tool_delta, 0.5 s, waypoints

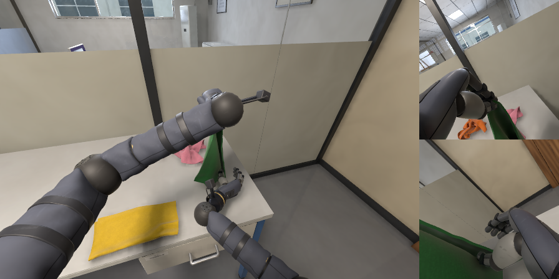R 81 519 509, -5 14 99, 100 -1 5, 40, tips 15 19 124, 21 74 125, 4 74 125, -12 75 121, -28 77 109. L 26 255 526, 5 82 57, 31 53 -79, 0, tips 15 -41 125, 22 -49 125, 4 -49 126, -12 -47 121, -28 -49 109. Base. Head 0 35. Camera 1442, 0 57 82, 100 0 0

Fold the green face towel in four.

R500500500500500500499t500500500i500500500m500501500r500501500l500500500 L500500500500500500501t504466482i497517492m500510495r500500500 B500500500
